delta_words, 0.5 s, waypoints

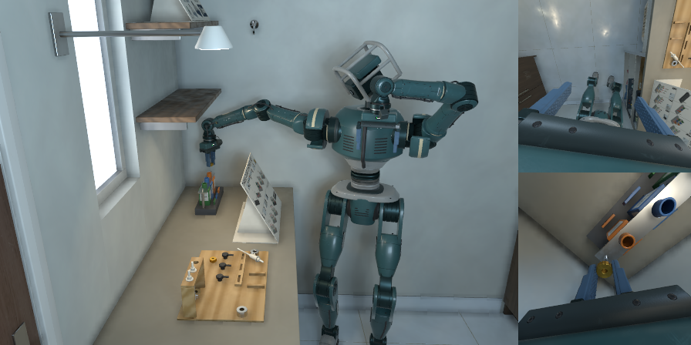R -261 716 2152, 0 100 0, -57 0 -82, 26. L 395 422 1425, 0 100 0, -94 0 33, 110. Base. Camera 1683, 0 34 94, 100 1 0

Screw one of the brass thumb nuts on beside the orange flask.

R left 1 down 15 near 2 tipaway 0 close 26 L right 0 B500500500
